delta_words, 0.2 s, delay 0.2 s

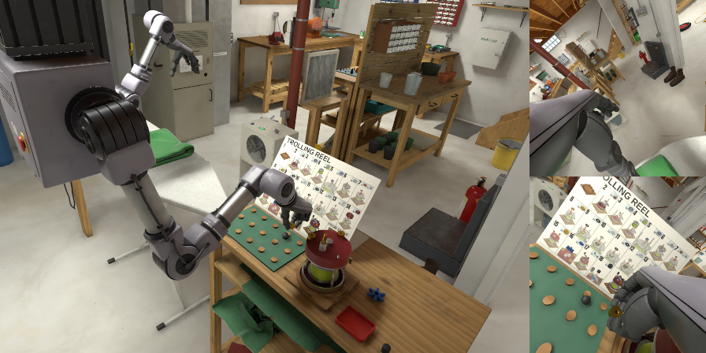R 136 691 882, 0 100 0, 72 0 70, 15, tips 15 30 124, 22 60 125, 5 60 125, -12 43 56, -28 40 51. L -309 390 1479, 0 100 0, -73 0 -68, 96, tips 15 12 123, 26 -105 124, 5 -106 125, -16 -106 122, -40 -102 103. Base. Camera 805, 4 51 86, 100 -7 0

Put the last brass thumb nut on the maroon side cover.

R right 15 up 42 near 15 ccw 18 close 14t502519493i499490496m500489495r500500500l500500500 L right 0t500500500 B500500500
